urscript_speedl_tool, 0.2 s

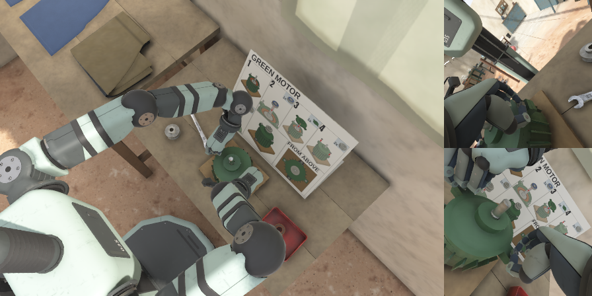R 5 1017 257, 2 100 4, 66 -5 75, 3, tips 14 27 90, 15 47 91, 5 38 53, -9 36 47. L -97 1015 366, -4 100 -6, 67 7 74, 3, tips 16 -27 91, 15 -49 92, 5 -38 53, -8 -37 47. Base. Camera 1136, -7 94 34, 100 8 0

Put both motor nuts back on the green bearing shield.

speedl(in_tool([-0.004, -0.004, -0.004, -0.01, -0.08, 1.64]), a=5) # right
rq_move(255) # right
set_thumb([0.000, 0.000, 0.000]) # right
set_index([0.000, 0.000, 0.000]) # right
set_middle([0.000, 0.000, 0.000]) # right
set_ring([0.000, 0.000, 0.000]) # right
speedl(in_tool([0.008, -0.006, 0.002, 0.01, 0.10, 1.65]), a=5) # left
rq_move(255) # left
set_thumb([0.000, 0.000, 0.000]) # left
set_index([0.000, 0.000, 0.000]) # left
set_middle([0.000, 0.000, 0.000]) # left
set_ring([0.000, 0.000, 0.000]) # left
set_base([0.000, 0.000, 0.00])
